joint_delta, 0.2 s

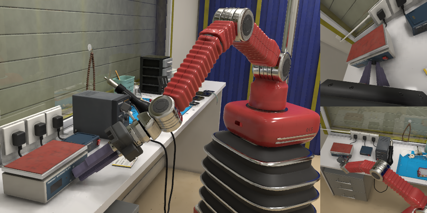R joints 65 60 71 86 -28 171, 270 -852 30, -15 -81 -56, -48 55 -68, 17. Camera 1060 -1001 424, -87 41 -25, 42 91 4

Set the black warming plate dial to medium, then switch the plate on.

R499499500515496490515
